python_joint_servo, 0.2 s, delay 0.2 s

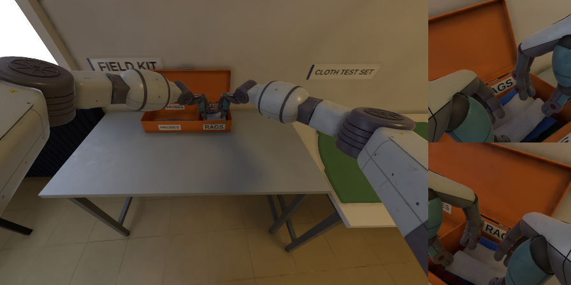R joints 99 27 -87 66 68 -37 40, 971 -41 924, 5 30 -95, 98 18 11, 30, tips 21 33 153, 30 83 155, 6 83 155. L joints 115 24 -118 67 83 -22 51, 966 48 918, 5 -29 -96, -98 16 -10, 30, tips 21 -33 153, 30 -83 155, 6 -84 155. Torso joints 482. Base. Head 0 45. Camera 196 0 1448, 71 0 -71, 0 -100 0
right.servo_j([1.729, 0.470, -1.522, 1.146, 1.185, -0.645, 0.701])
right.gripper.move(0.030)
right.move_thumb(0.021, 0.033, 0.153)
right.move_index(0.030, 0.083, 0.155)
right.move_middle(0.006, 0.083, 0.155)
left.servo_j([2.004, 0.424, -2.068, 1.164, 1.440, -0.392, 0.887])
left.gripper.move(0.030)
left.move_thumb(0.021, -0.033, 0.153)
left.move_index(0.030, -0.083, 0.155)
left.move_middle(0.006, -0.084, 0.155)
torso.move(0.482)
base.move(0.000, 0.000, 0.000)
head.move(0.001, 0.786)

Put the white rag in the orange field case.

right.servo_j([1.740, 0.474, -1.516, 1.156, 1.211, -0.679, 0.693])
left.servo_j([2.015, 0.431, -2.052, 1.174, 1.490, -0.432, 0.846])
left.move_index(0.030, -0.084, 0.155)
